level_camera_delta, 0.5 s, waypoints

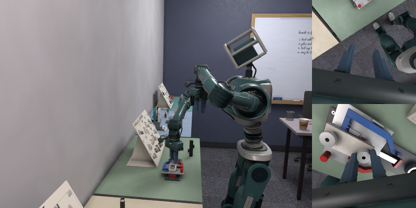R 109 627 1540, 1 100 1, -56 0 83, 24. L 228 315 1431, 0 100 0, 80 0 60, 36. Base. Camera 703, 0 19 98, 100 -1 0

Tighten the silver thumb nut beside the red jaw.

R495499501501636503476 L499500500 B500500500
